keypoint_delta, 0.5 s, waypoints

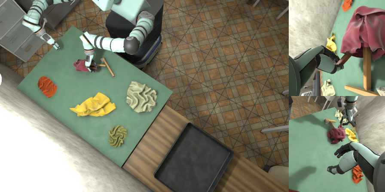R -608 1153 643, 0 100 0, 70 0 -71, 40, tips 13 13 105, 18 66 105, 3 66 105. L -337 1163 483, 35 92 -18, 45 0 89, 6, tips 15 -30 104, 18 -50 105, 5 -49 105. Base. Camera 1245, -1 97 25, 100 1 0

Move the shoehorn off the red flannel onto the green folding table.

R500500500503500497497500503t500500500i500500500m500501500 L469478516535476474541476485t502468483i498522489m499511494
